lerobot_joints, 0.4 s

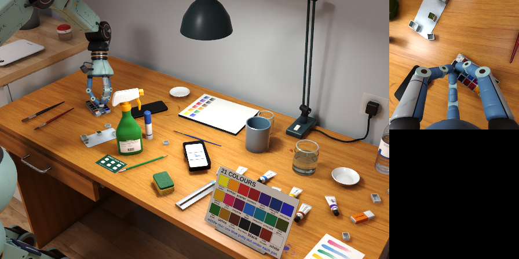R joints -7 56 72 -15 69 -53, 492 8 799, -38 -28 -88, 28 87 -40, 9, tips 0 -11 144, 12 4 146, -14 4 146. Torso joints 271. Base. Camera -486 -1078 1615, 68 47 -56, 56 -83 -1
{"j1.pos": -7.1, "j2.pos": 56.1, "j3.pos": 72.4, "j4.pos": -15.3, "j5.pos": 69.2, "j6.pos": -53.0, "grip.pos": 7, "thumb_x.pos": 0.0, "thumb_y.pos": -10.7, "thumb_z.pos": 144.0, "index_x.pos": 12.3, "index_y.pos": 4.4, "index_z.pos": 146.0, "middle_x.pos": -13.6, "middle_y.pos": 4.1, "middle_z.pos": 145.6, "t1.pos": 271.2, "forward.pos": 0.0, "left.pos": 0.0, "turn_left.pos": 0.0}

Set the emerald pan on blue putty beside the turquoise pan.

{"j1.pos": -7.4, "j2.pos": 57.5, "j3.pos": 71.9, "j4.pos": -15.7, "j5.pos": 68.3, "j6.pos": -52.1, "grip.pos": 0, "thumb_x.pos": 0.0, "thumb_y.pos": -10.1, "thumb_z.pos": 144.0, "index_x.pos": 6.6, "index_y.pos": 3.5, "index_z.pos": 143.0, "middle_x.pos": -7.8, "middle_y.pos": 4.3, "middle_z.pos": 143.4, "t1.pos": 271.2, "forward.pos": -0.1, "left.pos": -0.1, "turn_left.pos": 0.0}
